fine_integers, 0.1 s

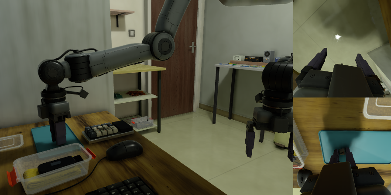R 371 -620 25, 0 0 -100, -54 -84 0, 24. L 321 -11 20, 0 0 -100, 0 -100 0, 94. Base. Camera 910 -208 308, -94 -23 -24, -23 97 -1
37111,-61955,2475,30105,-8887,0,2400,32070,-1077,1963,31414,0,1,9400,0,0,0

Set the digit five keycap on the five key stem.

37110,-61950,2075,30081,-8870,29,1300,32067,-1044,1920,31417,0,-1,9400,4,-9,1
